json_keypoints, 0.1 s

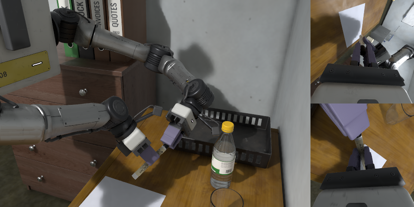R 541 60 121, 54 29 -79, 76 -58 30, 14. L 567 115 151, -13 -81 -58, 4 -59 81, 13. Base. Camera 887 -439 602, -49 74 -46, 84 55 -1
{"right": {"points": [476.2, 24.9, 215.6, 527.7, 70.1, 115.6, 553.7, 50.4, 125.9]}, "left": {"points": [581.6, 211.6, 220.5, 567.2, 105.2, 164.4, 565.9, 124.8, 137.4]}, "base": [0.0, 0.0, 0.000]}

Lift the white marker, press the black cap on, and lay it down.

{"right": {"points": [478.9, 31.4, 219.7, 536.1, 73.9, 122.7, 551.4, 62.4, 128.7]}, "left": {"points": [577.8, 202.0, 213.9, 561.5, 99.4, 153.1, 560.7, 111.2, 136.7]}}
